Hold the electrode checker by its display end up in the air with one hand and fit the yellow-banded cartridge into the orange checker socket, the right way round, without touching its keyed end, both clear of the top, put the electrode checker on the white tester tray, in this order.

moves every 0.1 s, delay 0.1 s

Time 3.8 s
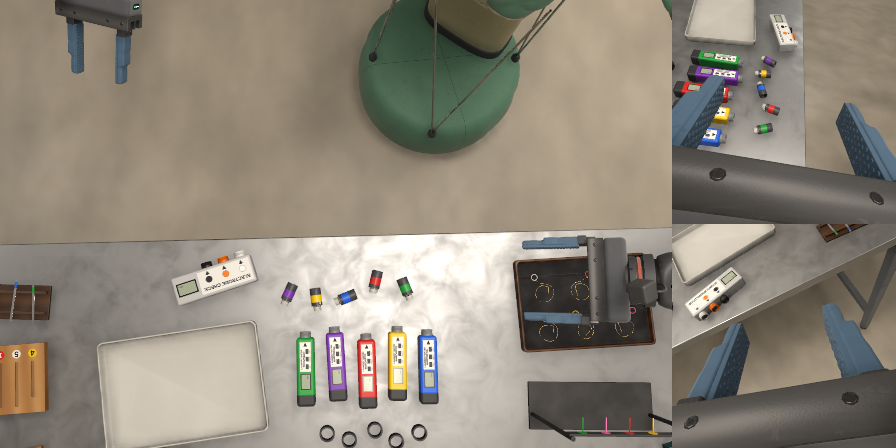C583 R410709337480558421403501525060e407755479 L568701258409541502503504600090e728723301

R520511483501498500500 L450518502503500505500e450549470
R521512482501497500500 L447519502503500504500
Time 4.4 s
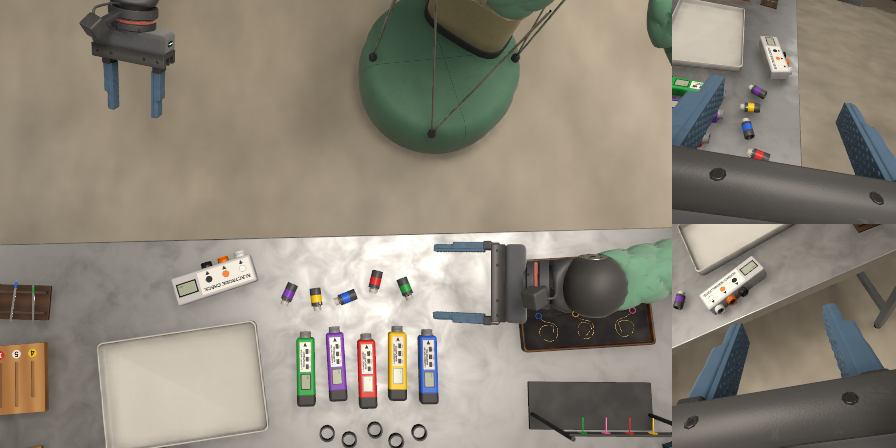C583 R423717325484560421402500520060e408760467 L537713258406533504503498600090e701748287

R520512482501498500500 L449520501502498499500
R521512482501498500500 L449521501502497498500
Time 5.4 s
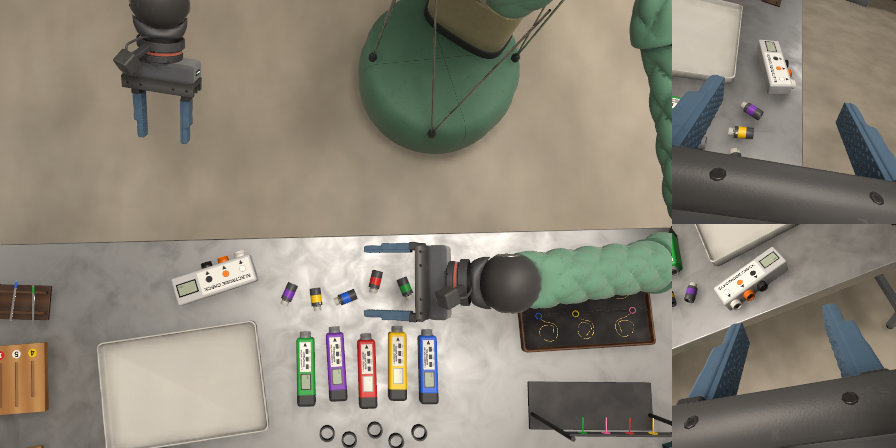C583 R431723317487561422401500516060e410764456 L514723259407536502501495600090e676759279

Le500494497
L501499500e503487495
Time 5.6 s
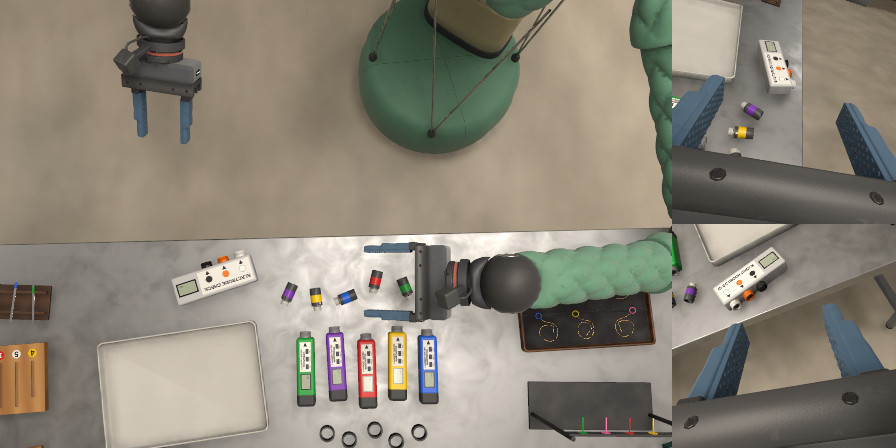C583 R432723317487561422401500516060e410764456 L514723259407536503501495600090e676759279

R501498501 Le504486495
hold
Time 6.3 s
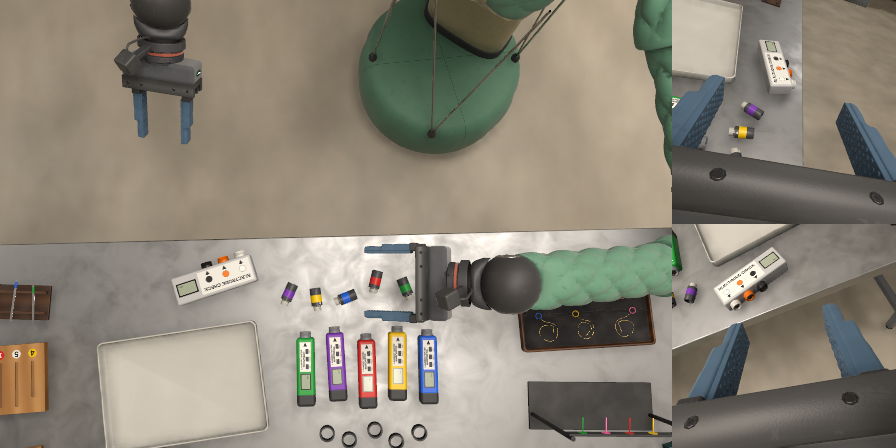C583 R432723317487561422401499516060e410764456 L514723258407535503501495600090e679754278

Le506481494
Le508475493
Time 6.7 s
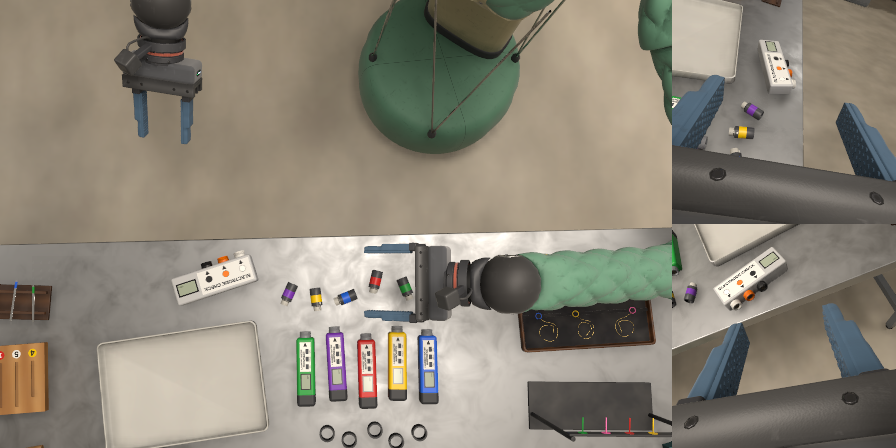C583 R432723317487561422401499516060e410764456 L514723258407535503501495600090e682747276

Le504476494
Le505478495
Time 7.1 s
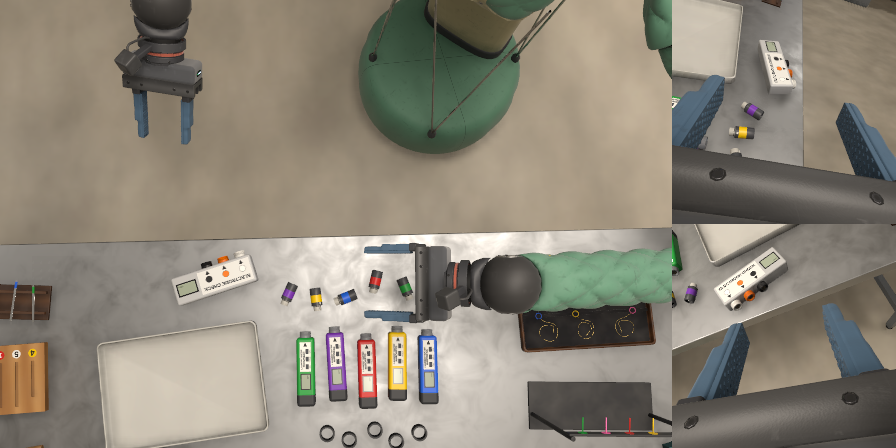C583 R432722317487561422401499516060e410764456 L514723258407535503501495600090e686736274

hold
hold
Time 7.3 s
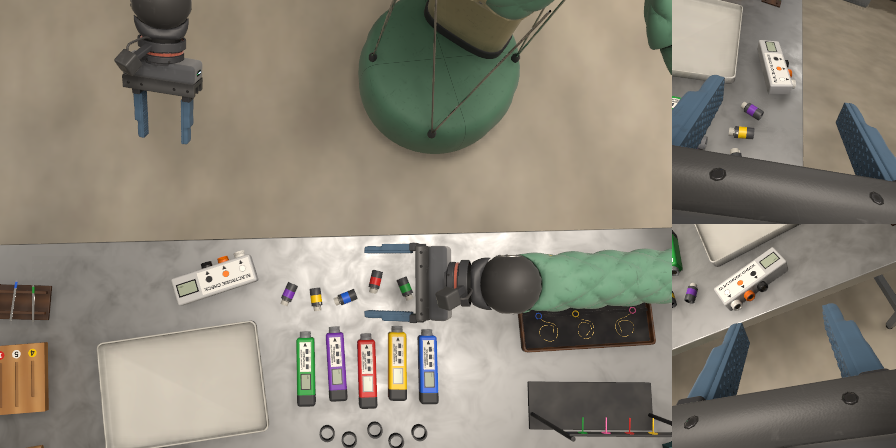C583 R432722317487561422401499516060e410764456 L514723258406535503501495600090e687734274

R502500500 L497500501500500499500
R504501498 L491502501500499498500
R507504495500499500500 L483506501500498496500
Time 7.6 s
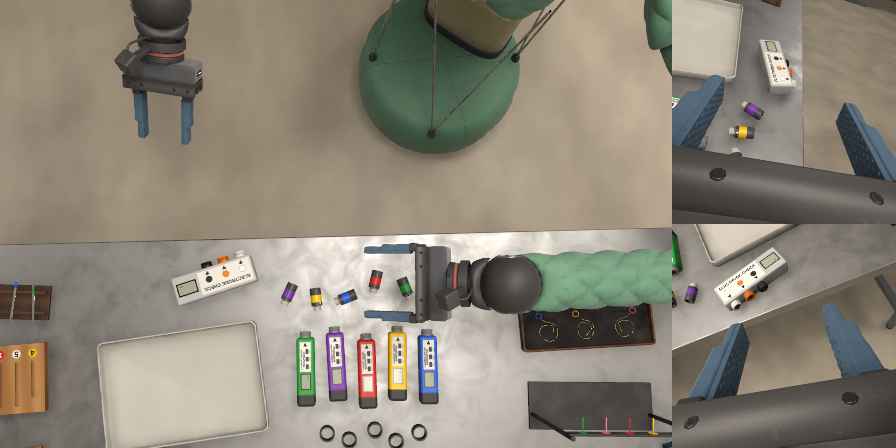C583 R432723317487561422401499516060e410764456 L514723258407536503501495600090e686734273

R510506491501498500500 L475511501501498494500
R514508487501498500500 L466516501501497492500
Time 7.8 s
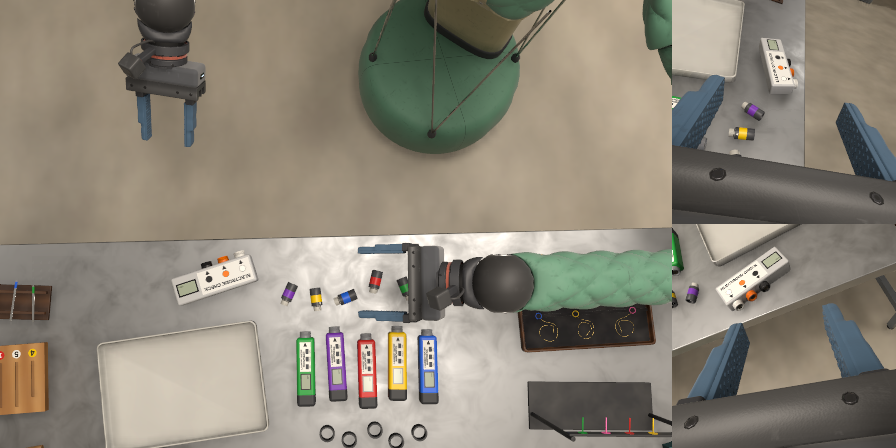C583 R434723316487561422401499516060e411765455 L510724258408538501499495600090e682734272

R518510484501498500500 L459518501501497490500e448504483
R520511483501498500500 L456520501501496489500
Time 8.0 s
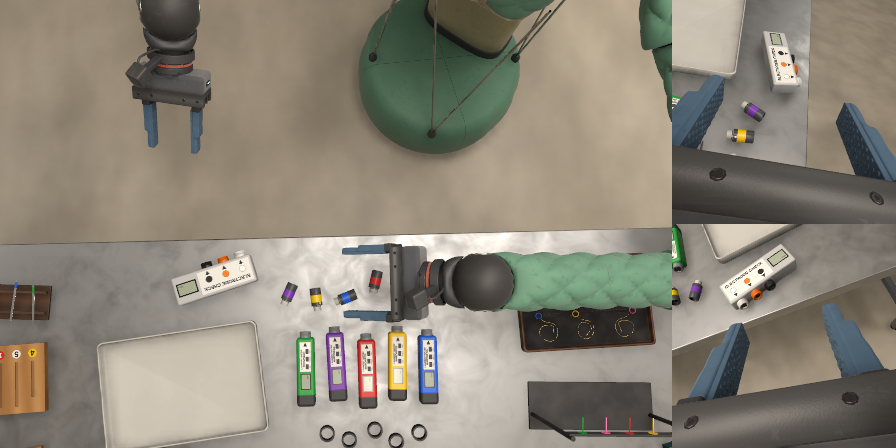C583 R436725313488562423401499514060e411766451 L503728258410543500497494600090e674736269

R520511483502498500500 L455520500500496489500
R521511483502497500500 L454520501500495488500
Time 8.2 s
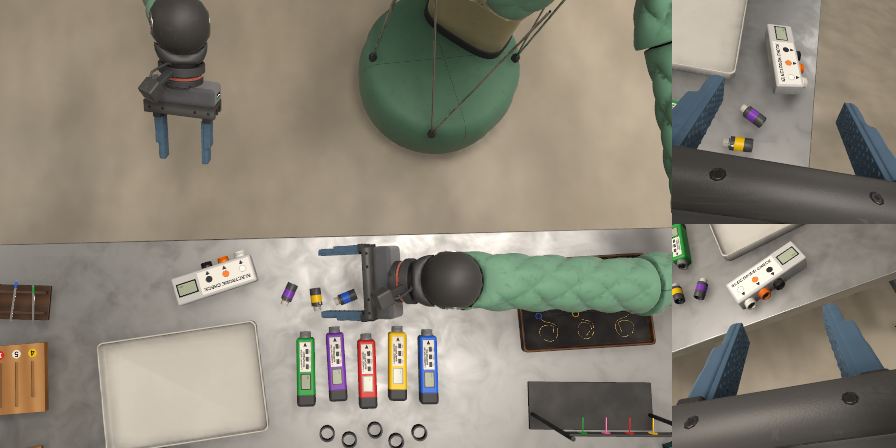C583 R440728309490563423401499513060e413767447 L494732258414550499494493600090e664736266

R521512482501497500500 L453520501501495488500
R522512482501497500500 L453521501501495489500
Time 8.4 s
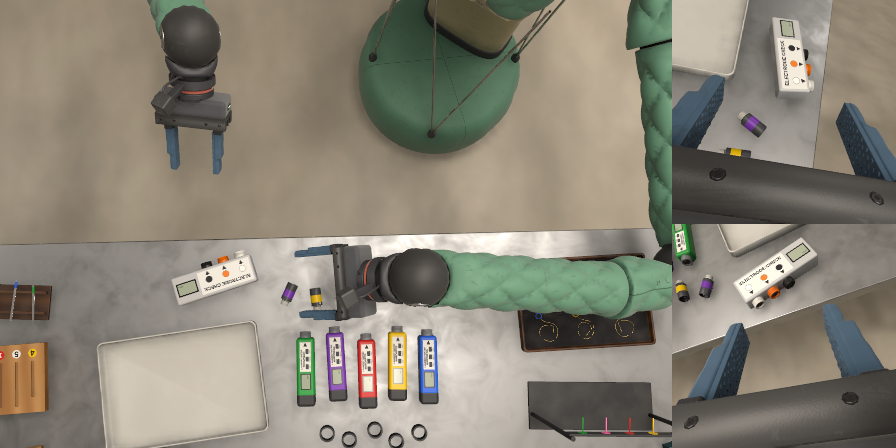C583 R444731305491564424401499511060e414769442 L484737258418557496491493599090e652737263

R521512482501498500500 L455521500500495489500
R521511482501498500500 L456520500500495489500e438496498
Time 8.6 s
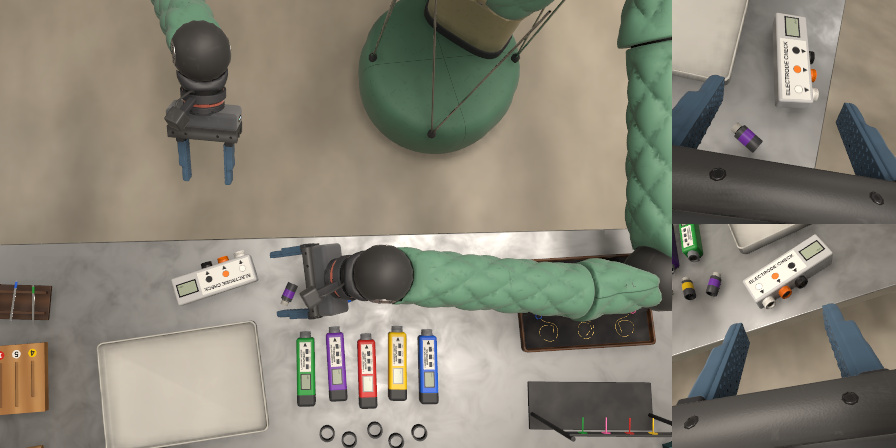C583 R449734301493565424400499509060e416770438 L474742258423564494487493599090e639737262

R521511483501497500500 L456520500500495489500e439493500
R522511482501497500500 L454520500500495489500
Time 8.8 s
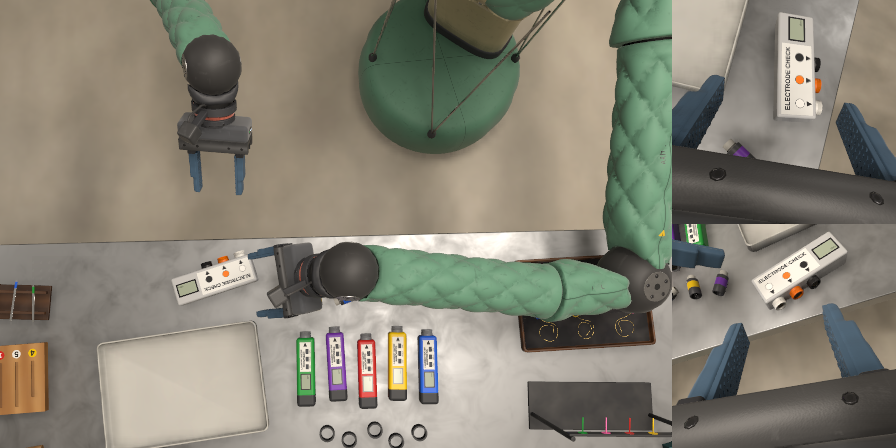C583 R453737297494566425400499508060e418772434 L465747258429570492483494598090e627736261

R521511482501497500500 L455519500500495490500
R521511482501497500500 L456519501500495490500
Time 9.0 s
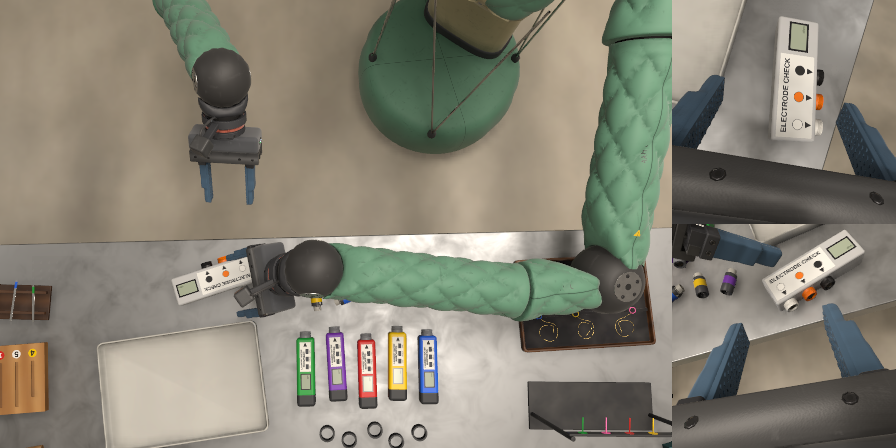C583 R457739293495566425400499505060e420773430 L455751257435575490479496598090e614734262

R520511483501497500500 L459518500500495490500
R517509486 L465515500500495492500
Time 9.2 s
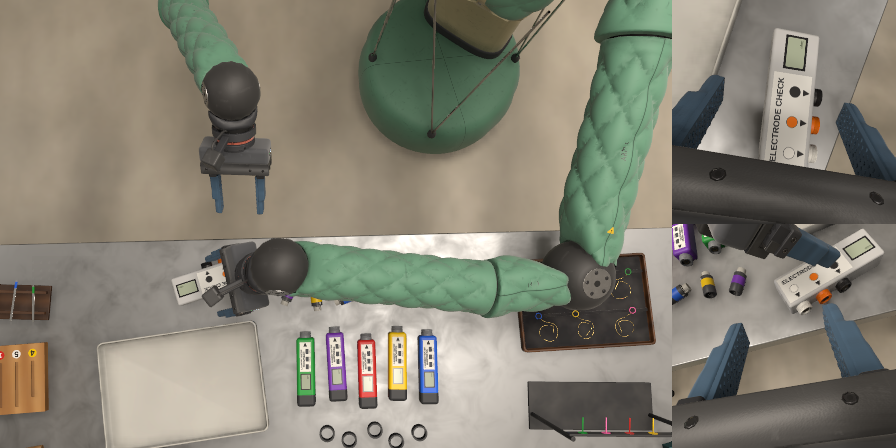C583 R461742289497567426400499503060e422774426 L445756257441580488476497597090e602733263

R514507489501498500500 L473511500500496494500
R511504493 L483507500499498496500
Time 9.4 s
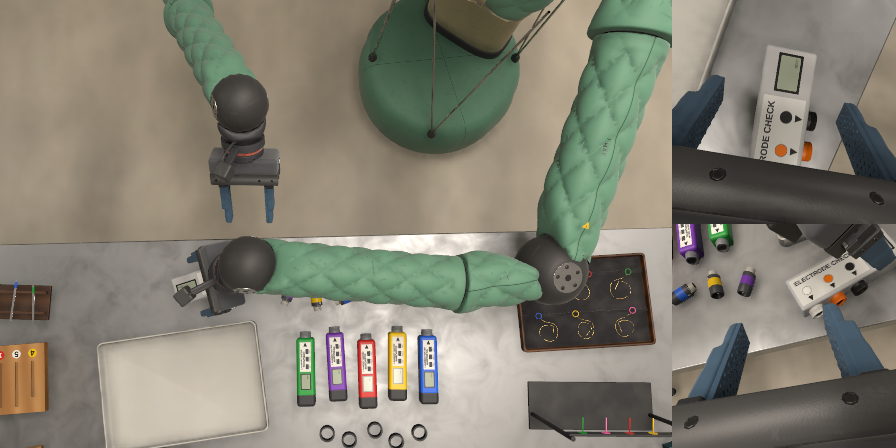C583 R465745286498567426400499502060e424776422 L437760257447584486472498596090e591731266

R508501496 L490503500499499498500
L496501501500499499500
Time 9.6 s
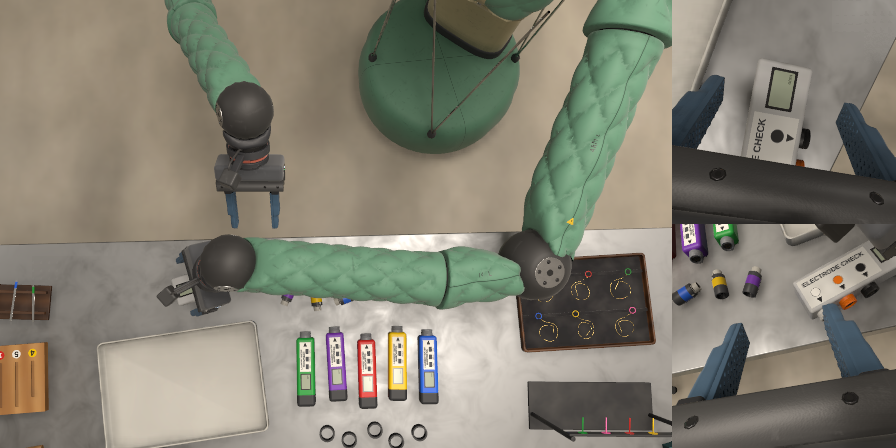C583 R467746284499568427400499500060e425776420 L432762257450585485470500596090e585730268

R502499499
hold
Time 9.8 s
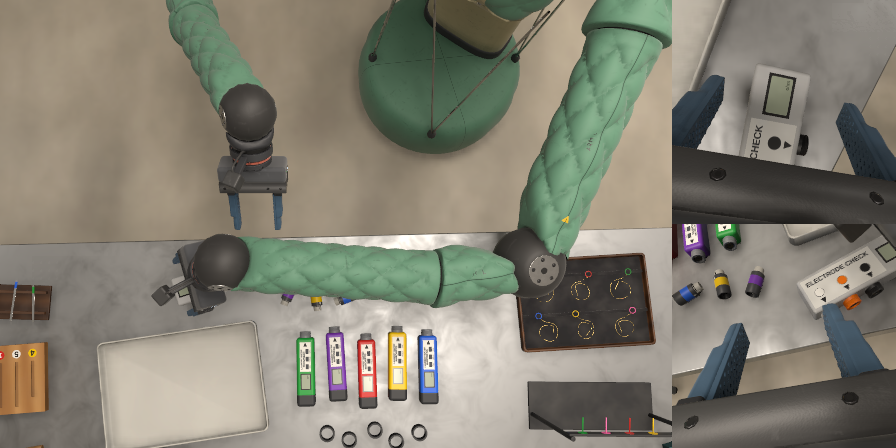C583 R468746283499568427400499500060e425776420 L431762257451586484470500595090e584730268

hold
hold
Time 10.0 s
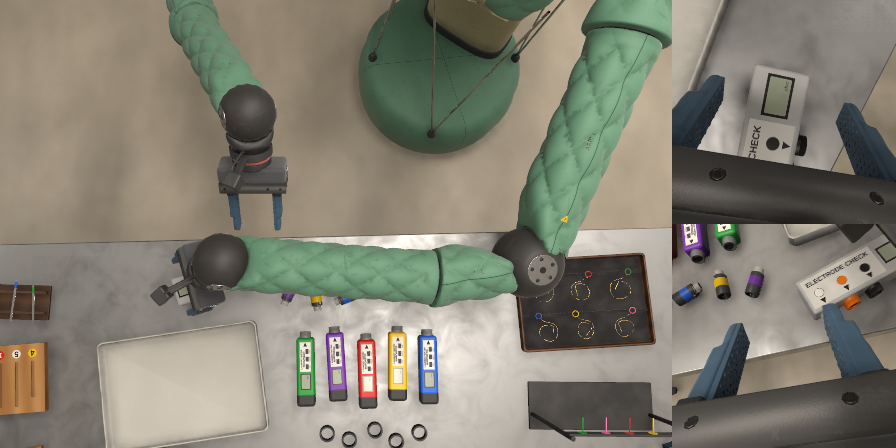C583 R467746283499568427400499500060e425776420 L431762258451586484470500595090e583730268

hold
R502497501 L503498500
R503496501 L503497500
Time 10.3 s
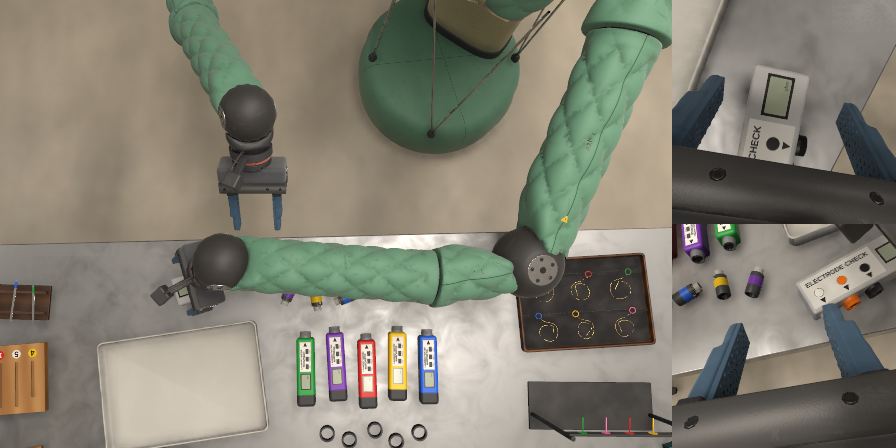C583 R467746283499568427400499500060e425776420 L431762258451586484470500595090e583730268

R503497500 L503497500
hold
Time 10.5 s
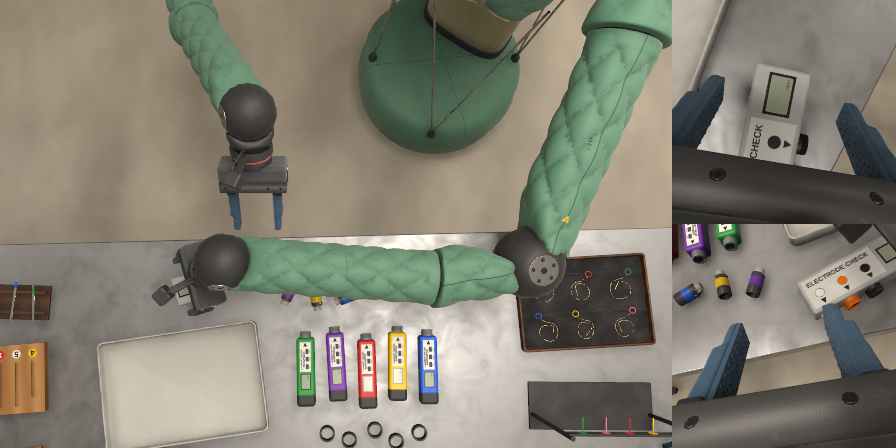C583 R468746283499568427400499500060e425776420 L431762257451586484470500595090e584730268

hold
L502503500500500500481
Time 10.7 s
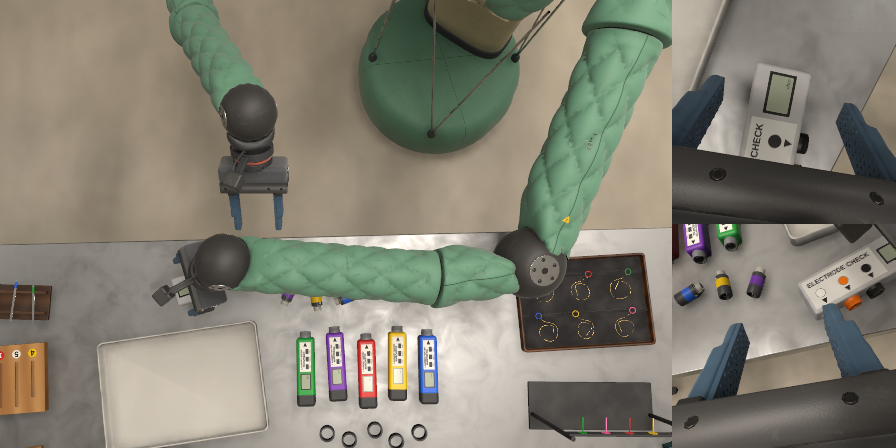C583 R468746283499568427400499500060e425776420 L431762257451586484470500595090e584730268

L502508500
L502515500
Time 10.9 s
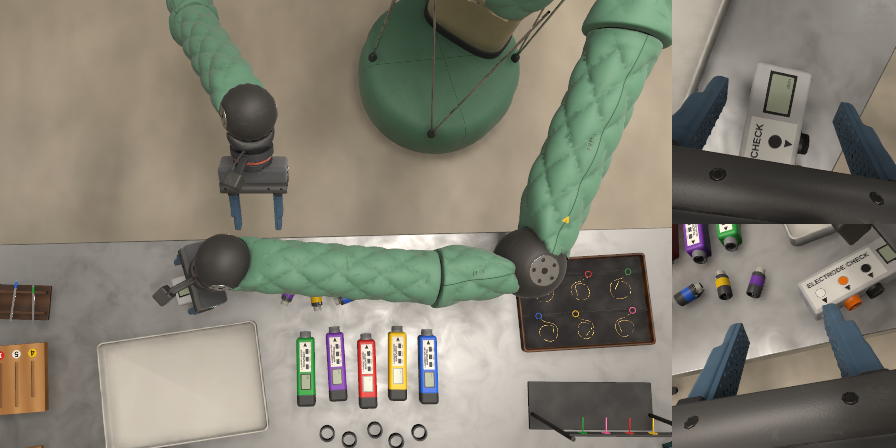C583 R468746283499568427400499500060e425776420 L432763257451586484470500595074e584730268

L499520499
L496521498500499501500
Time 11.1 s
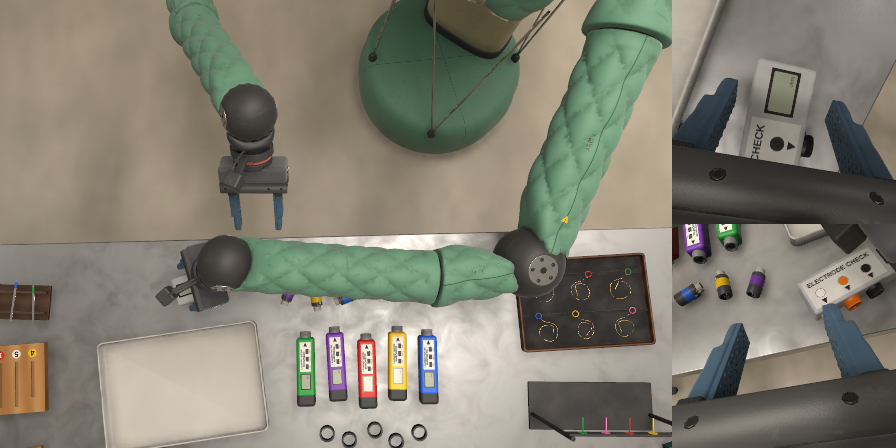C583 R468746283499568427400499500060e425776420 L432767257451586484470500595071e584732268

L493518498
L494514498
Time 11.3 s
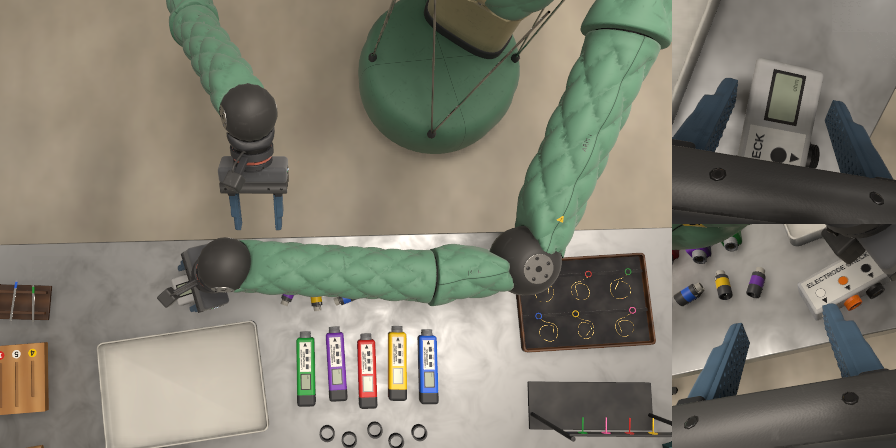C583 R468746283499568427400499500060e425776420 L430772257451586484469500595071e584734269

L495510498
L496505499
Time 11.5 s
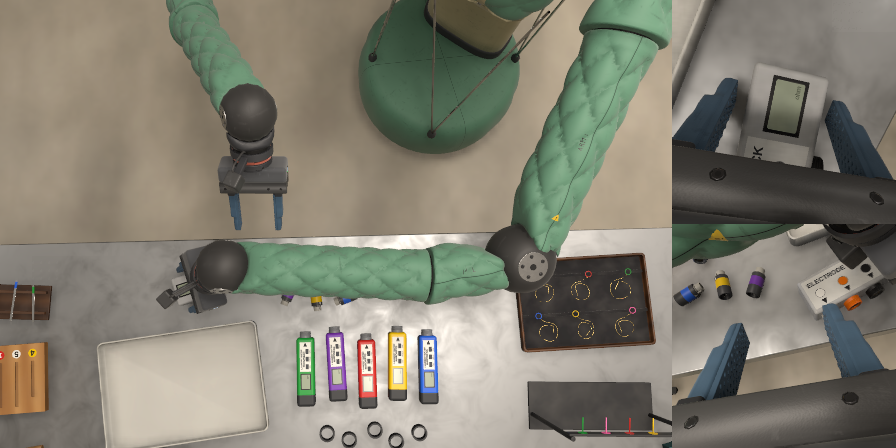C583 R468746283499568427400499500060e425776420 L429775256451586484469500595071e582736270

L498502500
hold
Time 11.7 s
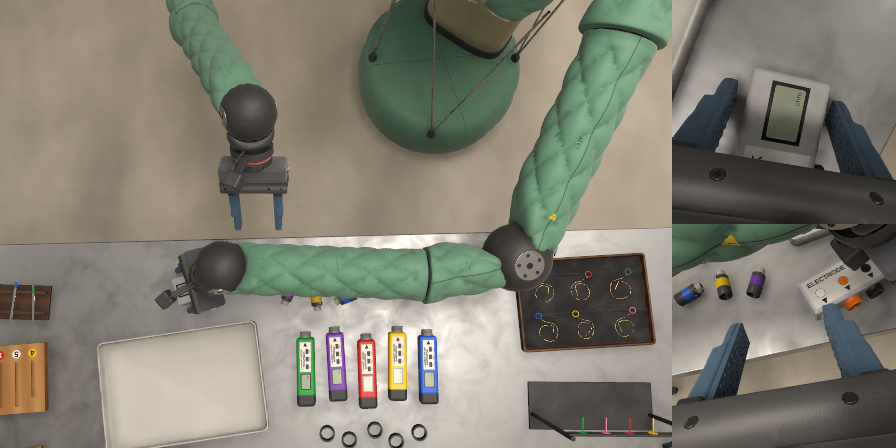C583 R468746283499568427400499500060e425776420 L428776256451586484469500595071e581736271

hold
L502498500499500500465
hold
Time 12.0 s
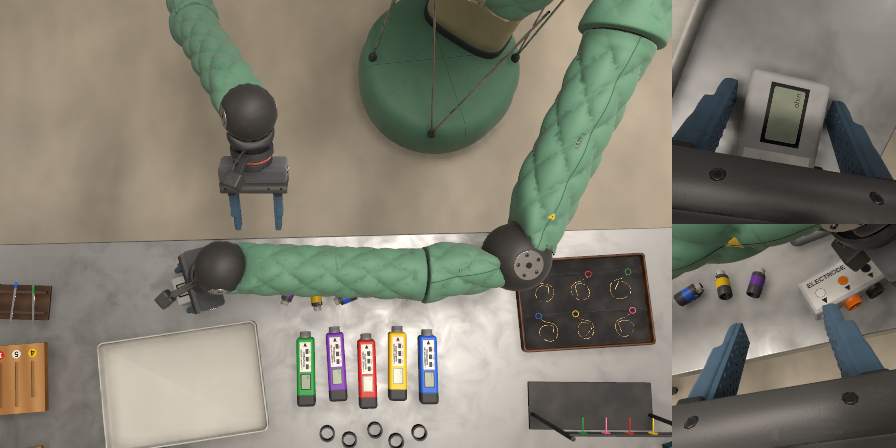C583 R468746283499568427400499500060e425776420 L428777256451586484469500595071e581737271

hold
L501498501
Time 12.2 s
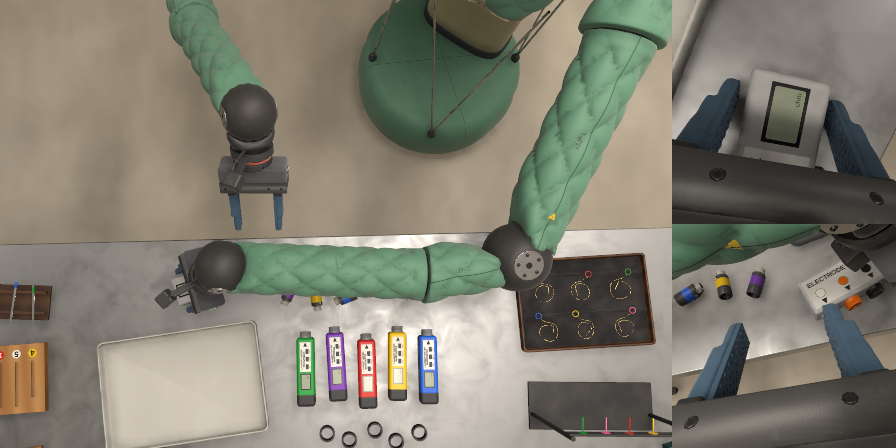C583 R468746283499568427400499500060e425776420 L428777256451586483469501595057e581737271

hold
hold
hold
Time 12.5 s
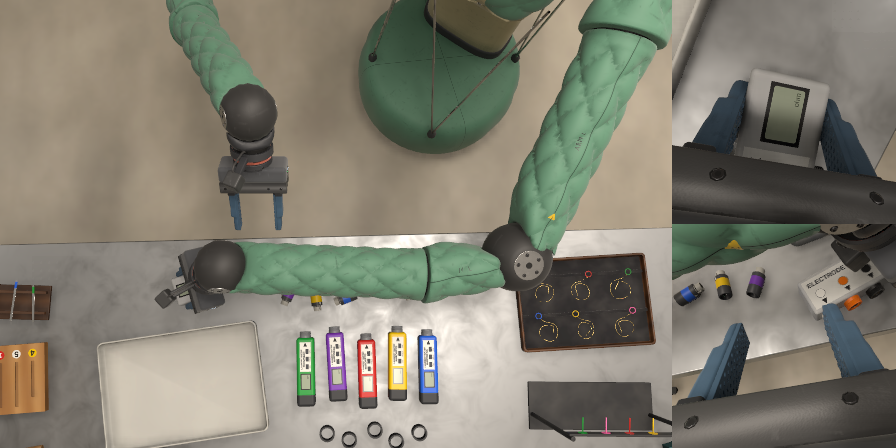C583 R468746283499568427400499500060e425776420 L428777256451586483469501595055e581737271

hold
hold
L500497501
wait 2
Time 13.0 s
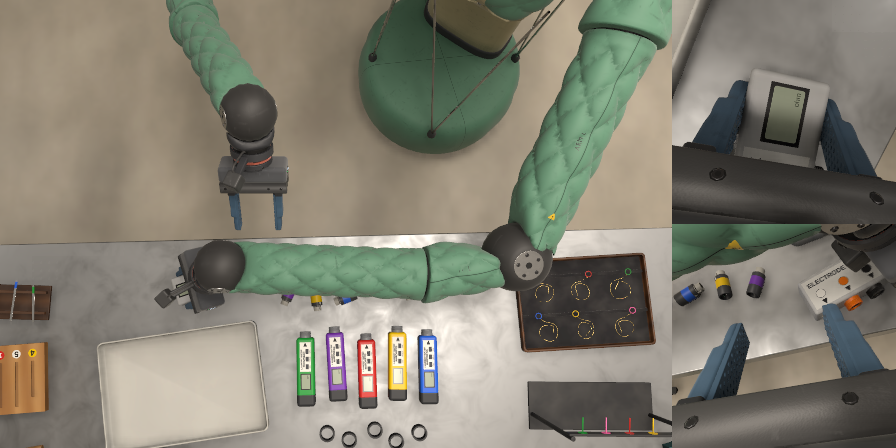C583 R468746283499568427400499500060e425776420 L427777256451586483469501595055e581737271

L502498500
L502497500
L502495500
